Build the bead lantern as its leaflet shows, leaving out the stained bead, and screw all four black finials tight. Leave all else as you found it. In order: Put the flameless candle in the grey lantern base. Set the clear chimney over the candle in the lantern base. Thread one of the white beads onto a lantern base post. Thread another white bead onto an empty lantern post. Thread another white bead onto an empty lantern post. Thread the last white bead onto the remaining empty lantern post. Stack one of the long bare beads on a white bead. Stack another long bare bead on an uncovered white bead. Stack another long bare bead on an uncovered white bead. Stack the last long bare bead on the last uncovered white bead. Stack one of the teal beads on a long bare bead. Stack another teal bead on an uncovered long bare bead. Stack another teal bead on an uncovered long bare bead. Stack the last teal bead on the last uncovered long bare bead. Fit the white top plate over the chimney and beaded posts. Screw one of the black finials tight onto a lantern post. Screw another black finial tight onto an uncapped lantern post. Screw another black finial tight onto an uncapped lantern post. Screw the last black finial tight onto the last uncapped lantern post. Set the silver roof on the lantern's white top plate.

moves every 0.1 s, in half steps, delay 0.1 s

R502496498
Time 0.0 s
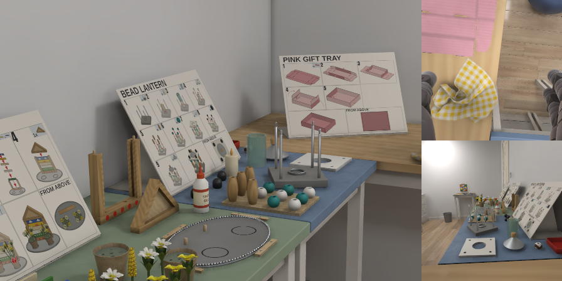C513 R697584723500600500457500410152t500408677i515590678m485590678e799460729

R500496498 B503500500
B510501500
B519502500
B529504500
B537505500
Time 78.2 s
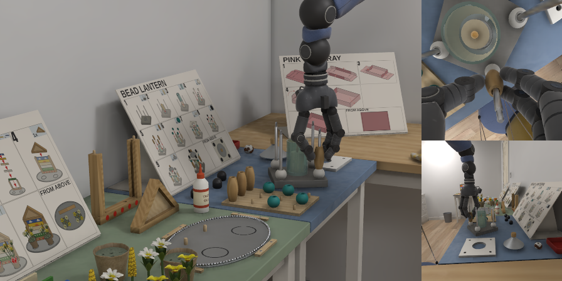C513 R564610694505600502592495538022t500478676i515522678m485522678e643471739

Rm500504500
Rm500501500
hold
R502482498
R502454498498502502500
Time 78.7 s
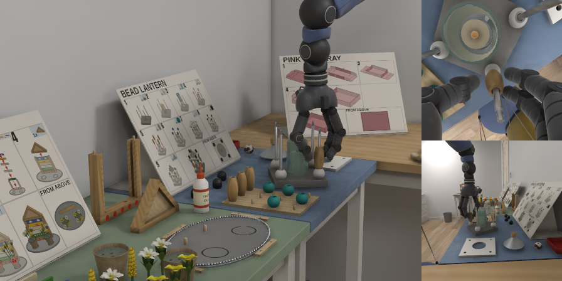C513 R564610694505600502592495538032t500472676i515527678m485527678e643471739

R502426498498500504500
R502408498498500506500
R496408498500500506500
R480426492
R460452487500500500500
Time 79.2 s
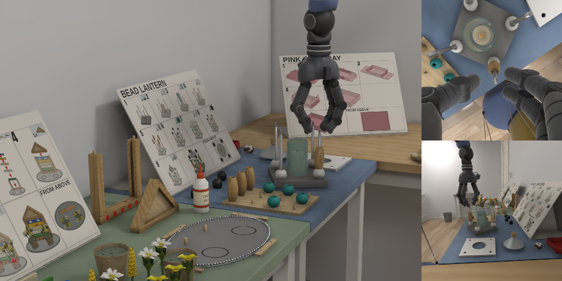C513 R564590694500600500593500538032t500472676i515527678m485527678e654463737

R440474483
R430484481
R424490479e423460465
R420496477e415458457
R414502473e409472461
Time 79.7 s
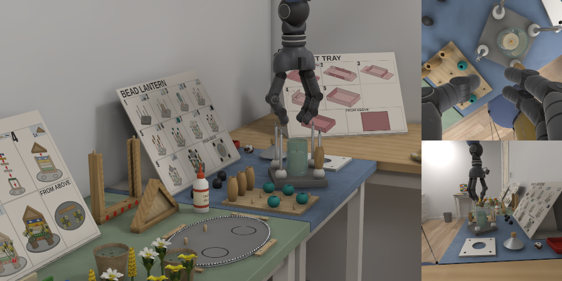C513 R544585689501600501593499538032t500472676i515527678m485527678e633450727

R412516473
R412532475
R420556479
R432574483
R458576489
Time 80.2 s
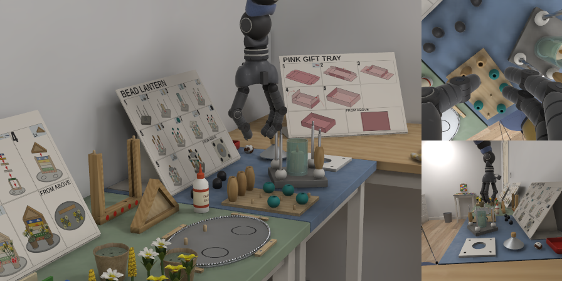C513 R522597683502600501593498538032t500472676i515527678m485527678e607451717

R482566494
R498540498
hold
hold
R502496498
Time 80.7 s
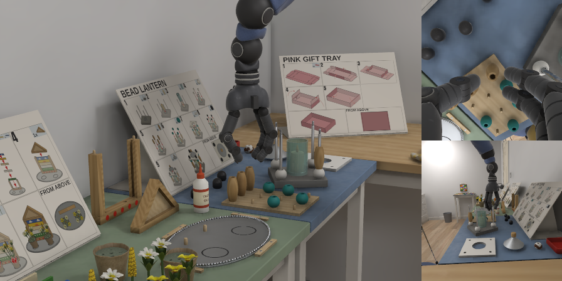C513 R519607682500600500593499538032t500472676i515527678m485527678e601456717

R502500498
R502512498
R502530496
R502542496
R502544496
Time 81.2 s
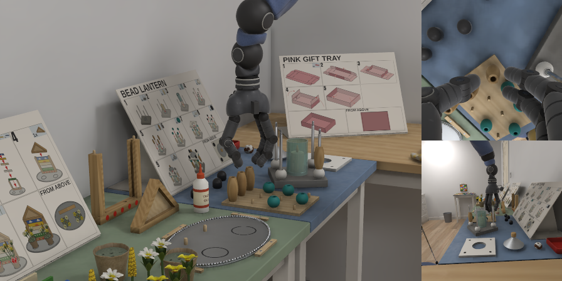C513 R519613682500600500593500538032t500472676i515527678m485527678e598459717

R504536498
R504526498
R504514498
R502502498
hold
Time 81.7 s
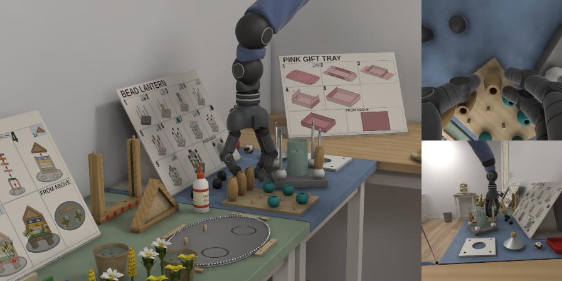C513 R519620682500600500593500538032t500472676i515527678m485527678e595462717

hold
Rt500502500i500498500m500497500
Rt500504500i500495500m500495500
Rm500495500
Rt500504500i500495500m500495500
Rt500504500i500495500m500495500
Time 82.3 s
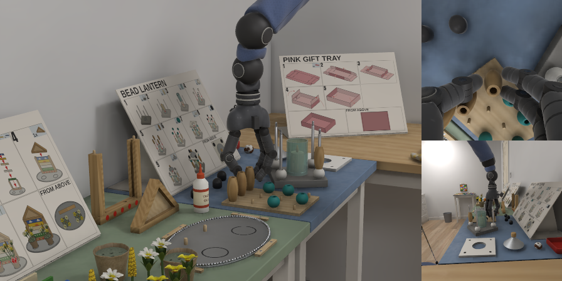C513 R519620682500600500593500538024t500476676i515523678m485522678e595462717

Rt500504500i500495500m500495500
Rt500504500i500495500m500495500
Rt500499500i500495500m500499500
Rt500503499i500498499m500497499
Rt500508497i500496498m500494497
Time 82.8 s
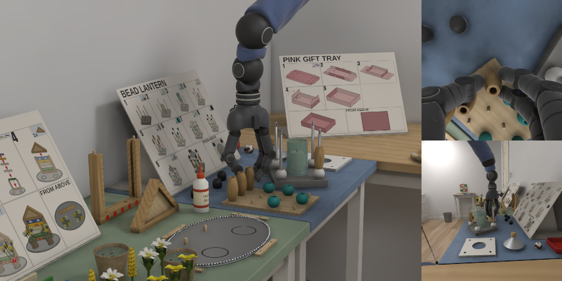C513 R519620682500600500593500538017t500478677i515517678m485518679e596462717

Rt500510496i500496497m500493497
R502482498t500508497i500496498m500494498
R502462498t500508497i500495498m500493498
R504440502
R508426508e538478509
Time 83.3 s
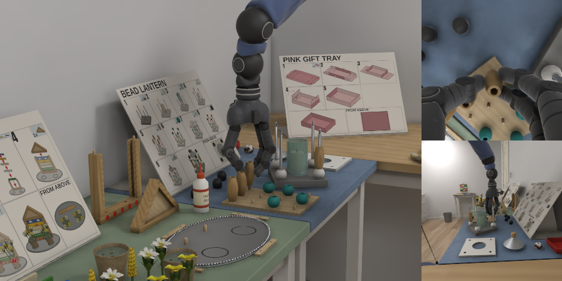C513 R519615682500600500593500538015t500480676i515517677m485518678e597460717

R516416524t500509497i500494498m500492497e554476517
R525414542t500510497i500493498m500491497e566474519
R533418556i500492498
R537422563500502500500m500490497
R541428571t500510496
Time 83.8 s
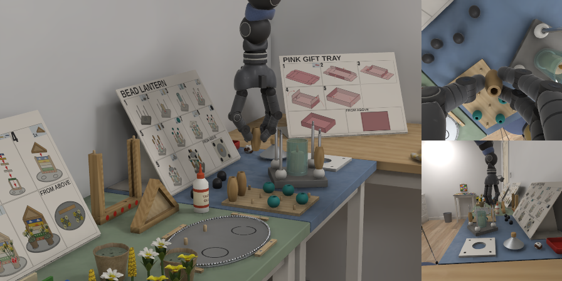C513 R526592694499600500593501537014t500480676i515517678m485517678e619452723

R545438575
R547442579
R547448579502502496500
R541458571
R533472556
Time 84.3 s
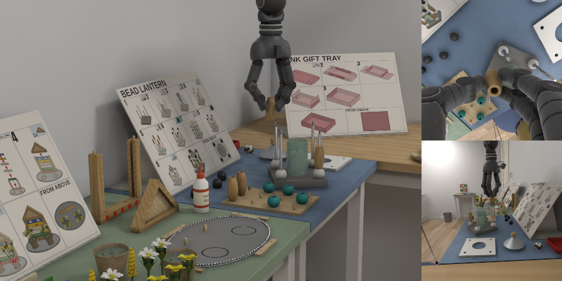C513 R536579713499600499593501536014t500481676i515517678m485517678e636450728

R520484534
hold
hold
hold
R502510496498500490500
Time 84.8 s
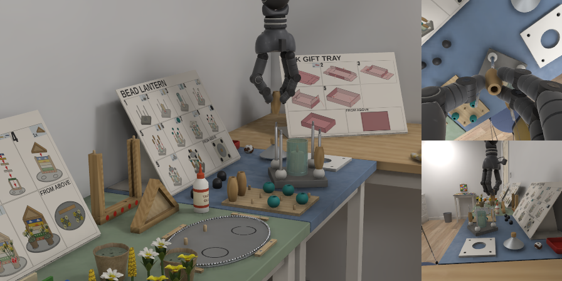C513 R539577719500600500593500536013t500481676i515516678m485516678e642449728

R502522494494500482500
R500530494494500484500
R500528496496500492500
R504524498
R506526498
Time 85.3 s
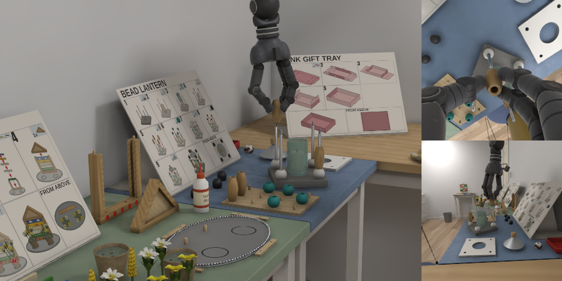C513 R539583718510599496593492536013t500481675i515516677m485516678e631450726

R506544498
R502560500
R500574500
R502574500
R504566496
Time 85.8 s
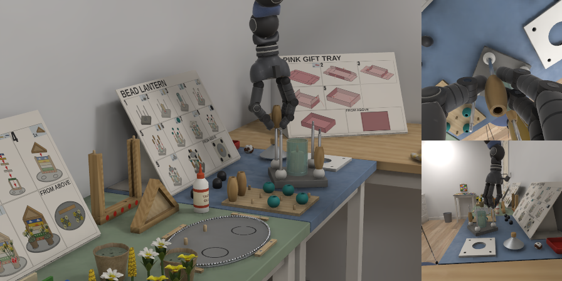C513 R539597718511599496593491536010t500483675i515515677m485515678e627455728

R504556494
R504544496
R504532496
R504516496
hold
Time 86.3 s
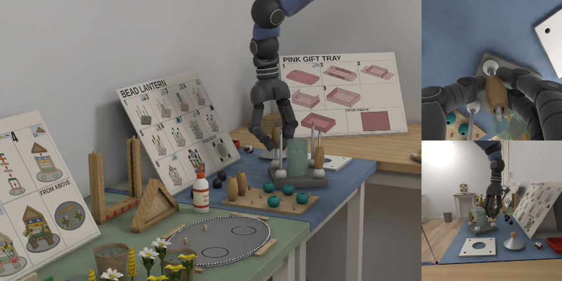C513 R539610718511599496593492536009t500483675i515515677m485513677e623463731

hold
hold
Rt500504499i500497499m500497499
Rt500501500i500499500m500500501
Rt500498500i500502500m500502500
Rt500497500i500503500m500503500
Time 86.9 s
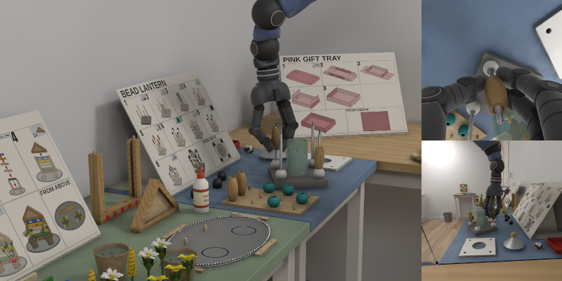C513 R539610718510599496593492536010t500482675i515515677m485514678e623463731

Rt500496500i500504500m500504500
Rt500492500i500509500m500510500
Rt500492500i500509500m500510500
Rt500494501m500508500
Rt500498501
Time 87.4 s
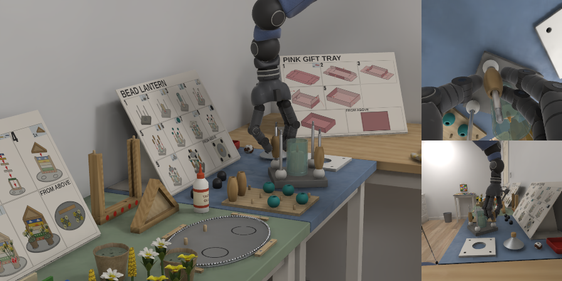C513 R539610718510599496593492536026t500474675i515523677m485522678e623463731

Ri500501501
R502480498502500502500
R502454498502500506500
R502426496504500510500e558506521
R504408496504500512500e579532537
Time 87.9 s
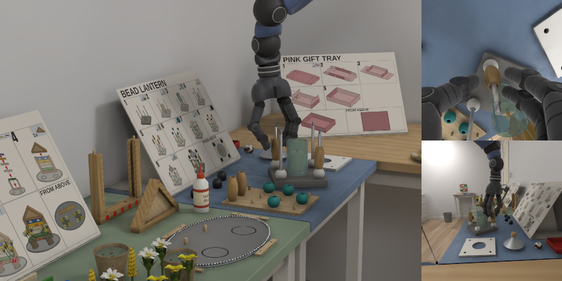C513 R539606718508600497593493536032t500472676i515527678m485526678e626461731

R502410492504502512500e564526527
R494426482504506508500e524498504
R479452460504510502500e482480486
R461480429502518500500
R451504409500524498500
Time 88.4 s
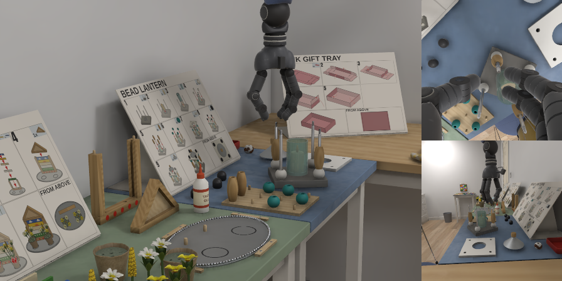C513 R537587714499600500595501533032t500472676i515526678m485526678e638463735

R449516403500526500500
R449522403500526500500
R451526403498526502500
R451528405498526502500
R451532407498526502500
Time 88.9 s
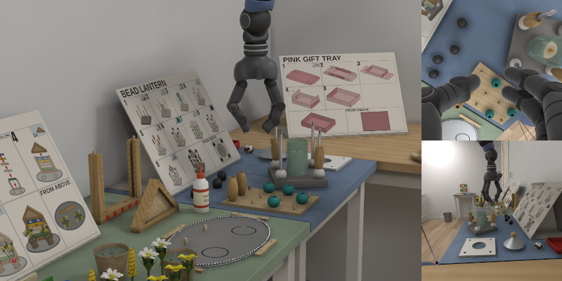C513 R523592689501600501599499510032t500472676i515526678m485526678e615457724

R449536407498526502500
R451542409498524502500
R455542417498522502500e420536469
R467540434498518502500e440546485
R479532458498512502500e460538493
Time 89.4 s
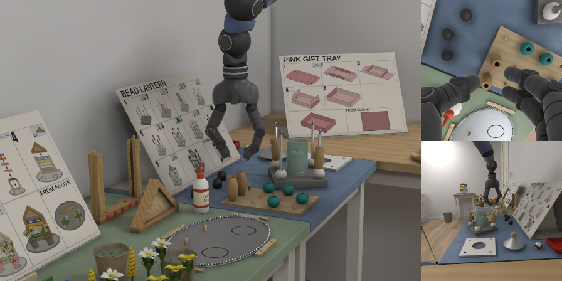C513 R510602665501600501599499488032t500472676i515526678m485526678e591459712

R492516482
hold
hold
hold
R504516498
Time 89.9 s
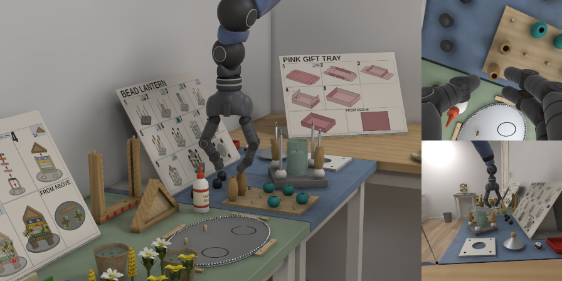C513 R507607660500600500598500483032t500472676i515526678m485526678e586463711

R504534496
R504544496
R504540498
R504534500
R502524498
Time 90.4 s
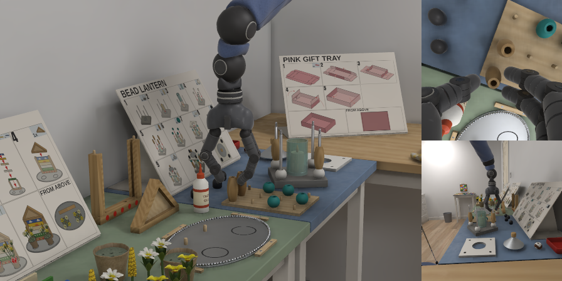C513 R507616660501600500598500483032t500472676i515526678m485526678e582467710

R502512498
hold
hold
hold
Rt500504500i500494499m500496500
hold
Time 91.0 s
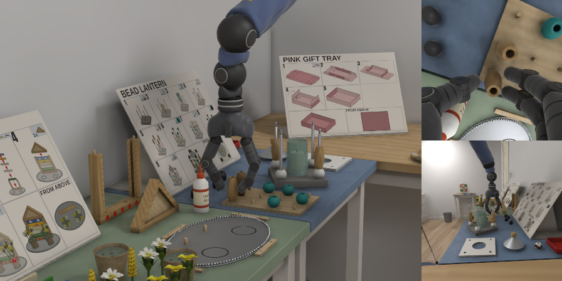C513 R507620660500600500598500483032t500472676i515526678m485526678e581469710

Rt500504500i500495500m500496500
Rt500504500i500496500m500496500
Rt500504500i500496500m500496500
Rt500504500i500495500m500496500
Rt500504500i500496500m500496500
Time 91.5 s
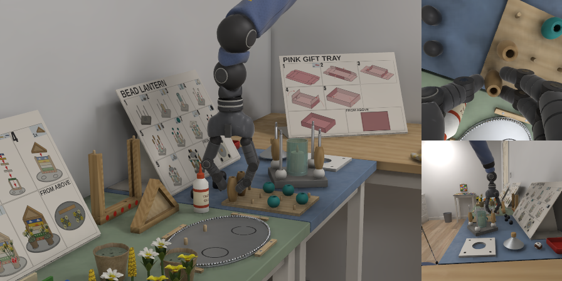C513 R507620660500600500598500483019t500478676i515520678m485521678e581469710

Rt500501500i500501500m500499500
Rt500504499i500497499m500497499
Rt500508496i500494497m500494497
Rt500511496i500491497m500492497
hold
R502486498t500510496i500491497m500492498
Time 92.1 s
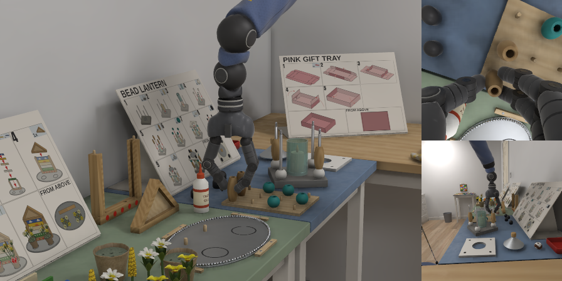C513 R507620660500600500598500483014t500481676i515517678m485518677e581469710

R502466498
R504444500
R508426504e532476514
R518414516
R534410534
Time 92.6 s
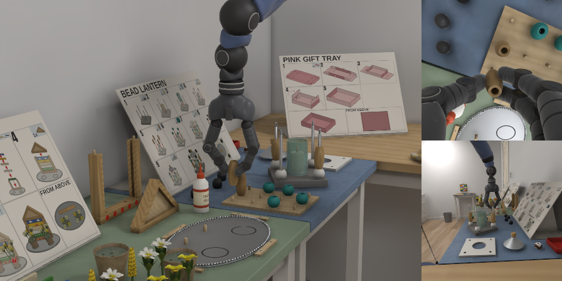C513 R508607661500600500598500483014t500481676i515517678m485518678e586464712

R549416547
R559424557
R567438565
R569446569e597514555
R571454571
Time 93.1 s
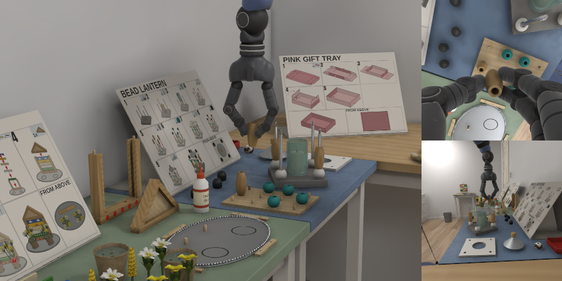C513 R524587678499600499598501483014t500481676i515517678m485518678e615460726

R573460573502500498500
R573466573
R569472569
R563478563
R551484551
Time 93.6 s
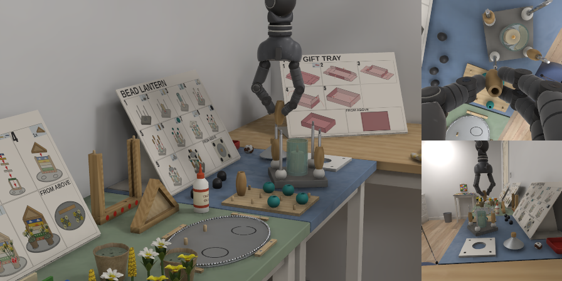C513 R542579697499600499598501483014t500481676i515517678m485518678e641470738

R543488539e546546525
R539490535e538552523
R537490535e540536517
R539492535e542510507
R539492535e542488499
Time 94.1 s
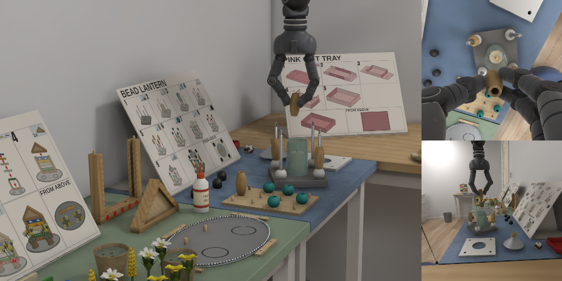C513 R551577706499600499598501483014t500481676i515517678m485518678e651480743

R539492535e548480497
R539492535e546470491
R539496537e546454485
R541500539e548432475
R532500530e532440476
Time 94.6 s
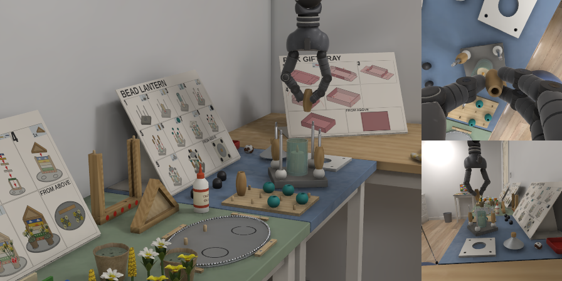C513 R561576716500600500598500483014t500481676i515517678m485518678e664473742

R518498514500498500500e516474488
Re504498498
hold
hold
R502506498498500498500e488494498
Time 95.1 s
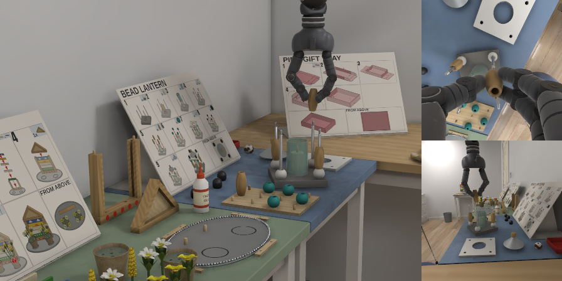C513 R564576720500600500599500483014t500481676i515517678m485518678e668464738

R502522500496500492500e468476490
R500532502496500492500e466482492
R500530500e484504502
R502524498e494518508
R504524498e496520510
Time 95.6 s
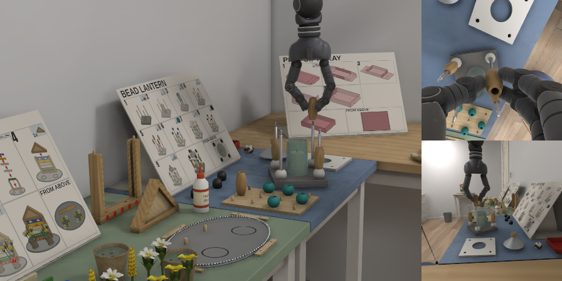C513 R564584720504600497599495484014t500481676i515517678m485518678e663462737

R502532498
R502544496
R502556496
R502564498
R502564498
